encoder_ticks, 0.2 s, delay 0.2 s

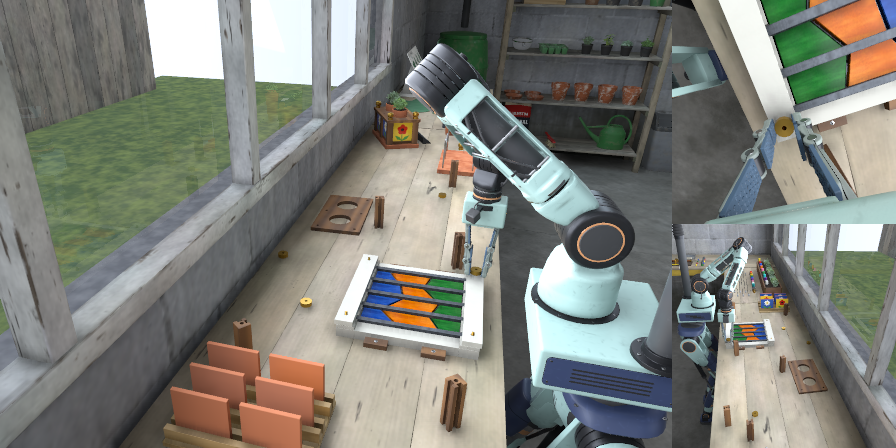R joints -6 49 -76 138 67 53 155, 197 -269 65, 0 1 -100, 100 -7 0, 26. Torso joints 384. Base. Camera 246 888 708, 23 -87 -43, -96 -26 1
1984,2604,1187,3616,2811,2646,3814,26,384,0,0,2048

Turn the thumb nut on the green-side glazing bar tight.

1989,2603,1192,3615,2814,2648,3811,42,383,0,0,2048
